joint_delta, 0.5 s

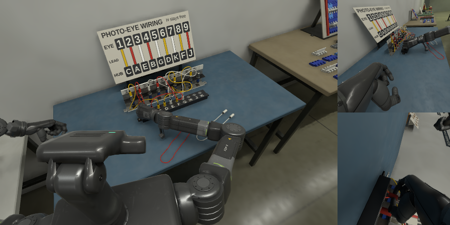R joints 68 43 -78 102 10 -28 -8, 624 -99 54, 91 -10 -40, 13 99 7, 1, tips 17 35 105, 19 57 107, 6 45 63, -10 43 56, -22 42 51. L joints 62 71 -39 103 112 -75 3, 432 274 162, -27 -39 -88, -82 57 -1, 9, tips 17 -30 106, 18 -65 108, 7 -43 74, -10 -40 66, -21 -39 60. Torso joints 243. Base. Camera -99 -124 785, 67 -10 -74, -21 -98 -6

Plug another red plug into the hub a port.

R450494535488451522527499t504519489i503483490m500500500r500499500l501501499 L501499500499500499500501t500501500i500500501m500500500r500500500l500500500 B500500500
